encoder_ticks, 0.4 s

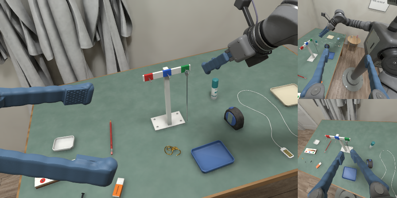R joints 77 32 -62 120 -163 107 25, 579 -36 313, 65 29 -70, 35 -93 -6, 22. L joints 38 53 27 122 -89 130 -59, 293 281 479, 6 -90 -43, -100 -6 0, 124. Camera 72 251 687, 75 -15 -64, -27 -96 -10
2922,2409,1338,3412,198,3261,2328,22,2475,2648,2359,3436,1035,3528,1378,124

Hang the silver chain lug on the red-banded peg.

3071,2299,1076,3293,164,3292,2605,22,2474,2647,2360,3436,1035,3527,1378,124
